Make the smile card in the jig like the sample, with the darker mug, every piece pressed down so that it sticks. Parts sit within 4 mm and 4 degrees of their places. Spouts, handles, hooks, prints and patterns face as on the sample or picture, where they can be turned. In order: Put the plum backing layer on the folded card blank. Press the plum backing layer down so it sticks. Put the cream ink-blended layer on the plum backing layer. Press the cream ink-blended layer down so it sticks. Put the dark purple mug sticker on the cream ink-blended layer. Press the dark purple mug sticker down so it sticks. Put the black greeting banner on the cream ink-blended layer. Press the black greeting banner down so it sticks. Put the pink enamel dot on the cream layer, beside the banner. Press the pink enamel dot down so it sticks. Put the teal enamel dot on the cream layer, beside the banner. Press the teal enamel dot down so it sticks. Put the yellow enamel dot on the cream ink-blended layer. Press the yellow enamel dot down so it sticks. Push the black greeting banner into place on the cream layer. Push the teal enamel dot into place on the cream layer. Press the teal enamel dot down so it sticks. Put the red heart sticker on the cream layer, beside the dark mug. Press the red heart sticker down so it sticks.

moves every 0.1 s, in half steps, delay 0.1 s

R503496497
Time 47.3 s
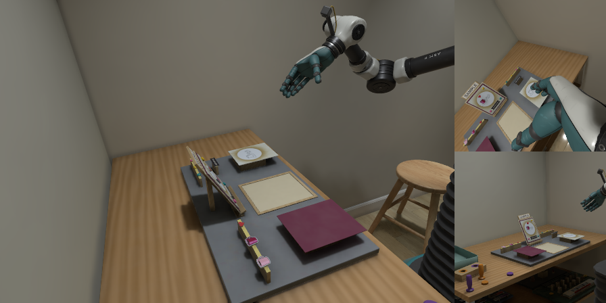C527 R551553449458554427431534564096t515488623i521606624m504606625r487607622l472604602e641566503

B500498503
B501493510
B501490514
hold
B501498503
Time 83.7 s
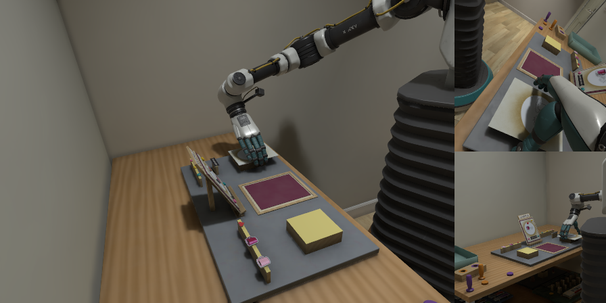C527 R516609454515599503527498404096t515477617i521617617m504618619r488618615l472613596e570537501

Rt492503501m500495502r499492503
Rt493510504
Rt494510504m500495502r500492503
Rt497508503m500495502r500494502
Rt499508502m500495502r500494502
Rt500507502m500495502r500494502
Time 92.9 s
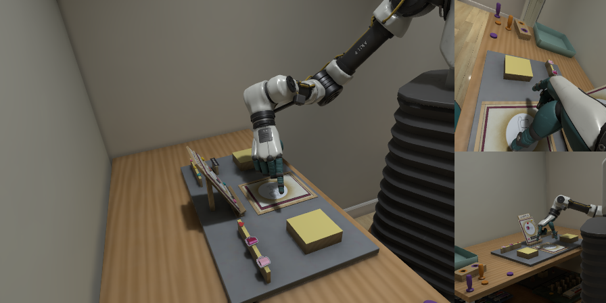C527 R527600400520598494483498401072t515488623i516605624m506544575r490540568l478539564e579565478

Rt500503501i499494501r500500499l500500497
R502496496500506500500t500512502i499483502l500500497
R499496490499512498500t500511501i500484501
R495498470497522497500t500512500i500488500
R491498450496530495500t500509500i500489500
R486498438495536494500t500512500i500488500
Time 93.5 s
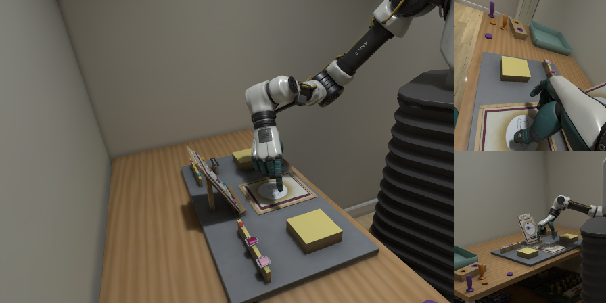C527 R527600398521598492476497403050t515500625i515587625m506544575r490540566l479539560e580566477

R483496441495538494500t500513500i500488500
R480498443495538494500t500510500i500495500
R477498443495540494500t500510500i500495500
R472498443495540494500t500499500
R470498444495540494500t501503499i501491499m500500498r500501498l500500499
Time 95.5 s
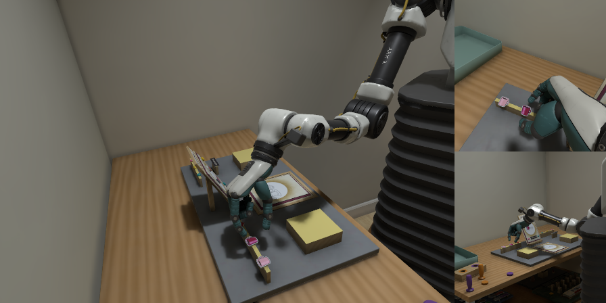C527 R505600356511591459405498469021t515521624i515572625m506543574r490540566l479539559e590574425

R499510496
R493524492
R492530491
R493524492
R498512494
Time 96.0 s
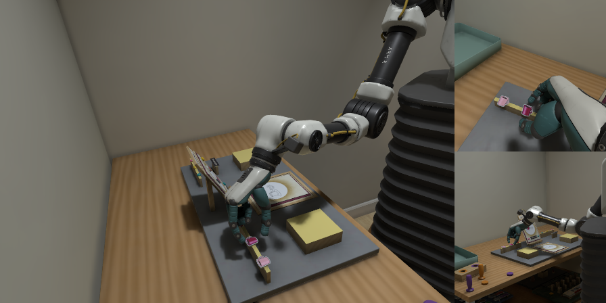C527 R504605354512591460405499469021t515521624i515572625m506543574r490540566l479539559e589573424

hold
hold
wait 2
Rt500506500i500495500
Rt500502500i500499500
Rt500505499i500495499m500500498r500500498l500500498
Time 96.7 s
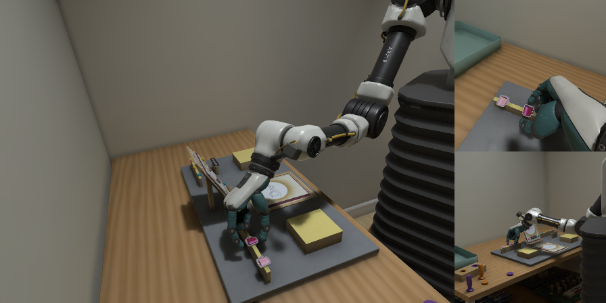C527 R504606354512591459405498469020t515522624i515571625m506543574r490540566l479539559e589573423

Rt500504500i500496500m500501500r500499500l500500501
Rm500500501r500500501l500500501
Ri500497501r500500501l500500501
Rt500498500i500496500
Rt500501500i500499500
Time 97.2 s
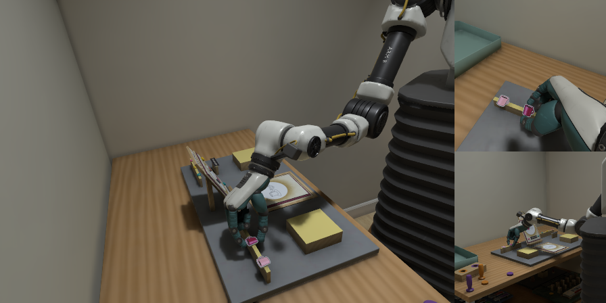C527 R504606354512591459405498469012t515527624i515566625m506543574r490540566l479539560e589573423

Rt500506499i500495498m500500498r500500498l500500498
Rm500500497r500500497l501500497
Rt500506499i500495499m500500497r500500497
Ri501495499m500500497r500500497l501501497
Rm500500497r500500497
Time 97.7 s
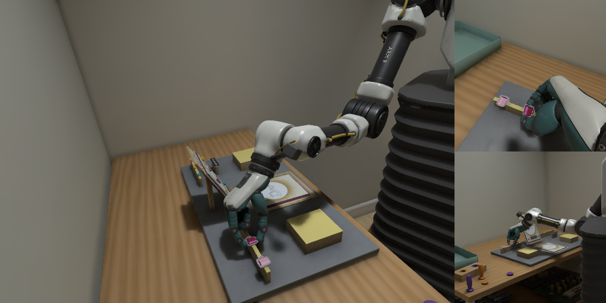C527 R504606354512591459405498469011t515528624i515565625m506543571r490540563l479539557e589573423

Rm500500497l500500498
Rm500500497r500501498l500501498
hold
R503488500
R505470503m500501499r500501499
R522462516
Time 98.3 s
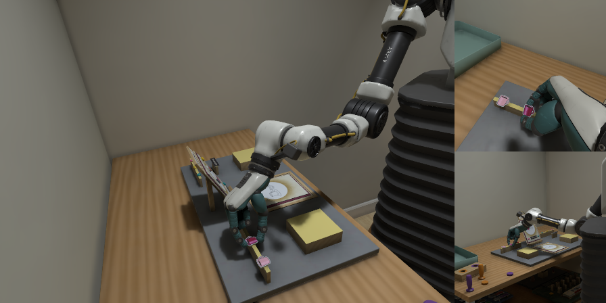C527 R504606354512591459405498469011t515528624i515564625m506543567r490541560l479541554e589573423

R548468538
R572484559
R581492573
R573500585
R555502595
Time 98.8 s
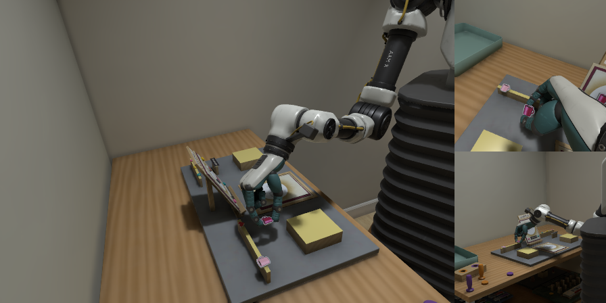C527 R517601366511591459405498469011t515528624i515564625m506544566r490542559l479541553e601581437

R533504606
R517502609500500500500
R508504607
R505504598
R505512580
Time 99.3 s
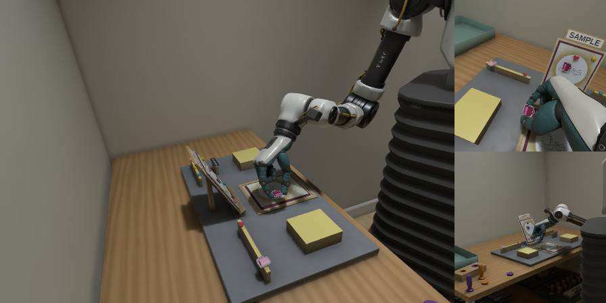C527 R523602392511591459405498470011t515528624i515564625m506544566r490542559l479541553e602578471

R506524559
R503534534
R500536516
R500528503
hold
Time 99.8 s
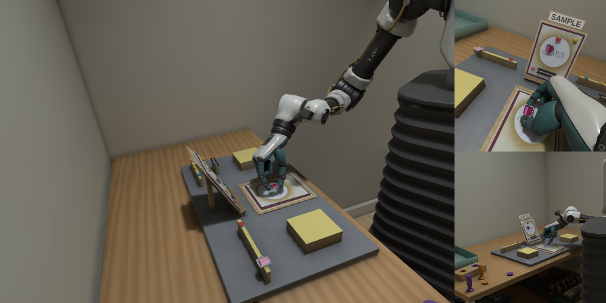C527 R523608403511591459405498469011t515528624i515564625m506544566r490542559l479541553e602574483

R502504499
hold
hold
R502500499t501506499i500496499
R500504497
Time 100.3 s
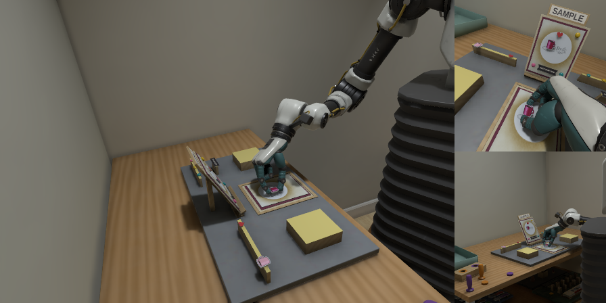C527 R523610403511591459405498469011t515528624i515564625m506544566r490542559l479541553e603574482

hold
R499500498
hold
hold
hold
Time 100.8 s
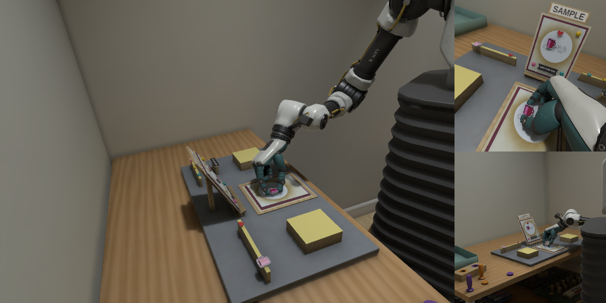C527 R523611403511591459405498470012t515528624i515565625m506544566r490542559l479541553e603575482

Rt500503499i500497499
Rt500499500i500499500
Rt500498500i500502500
Rt500496500i500504500
hold
Ri500502500m500500502r500500501l500499501
Rm500499504r500500502l500498503
Rm500499505
R502494499m500500505r500500502l501499503
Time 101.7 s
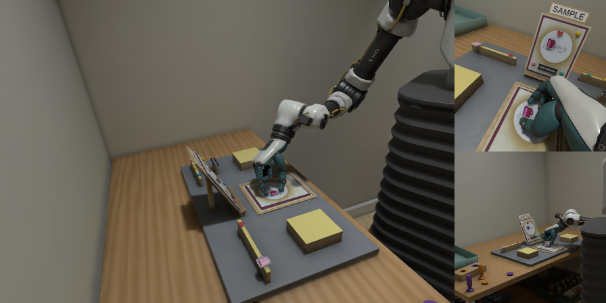C527 R523611403511591459405498470017t515524624i515569625m506544568r490541560l479540555e603575482

R502488499m500500502r499500502l500500502
R506484500502498496500m500500502l500500502
R513488502504494486500m500500502r500500502l500500502
R514492504505494485500r500500502
hold
